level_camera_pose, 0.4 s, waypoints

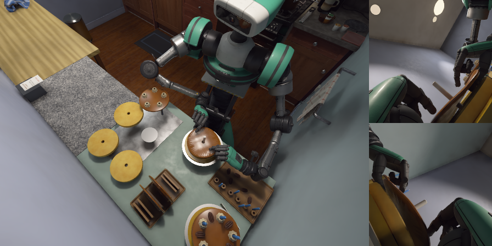R 68 750 389, -46 31 -83, 27 -85 -46, 10, tips 16 29 124, 15 63 126, 6 44 67, -10 40 59, -22 41 53. L 142 750 275, -86 44 24, 32 85 -42, 8, tips 17 -29 124, 16 -61 126, 7 -43 68, -10 -42 59, -22 -40 53. Base. Camera 887, 1 87 50, 100 -1 0
R517688347454531417527415454010t500500500i500500500m500500500r500500500l500500500 L535687319414544524532585458008t500500500i500500500m500500500r500500500l500500500 B500500500

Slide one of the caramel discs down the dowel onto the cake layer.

R514687352454531417527416454013t499497500i500499500m500500505r500500505l500499504 L539687314414544524532585458013t498505500i499500500m500500504r500501506l500500505
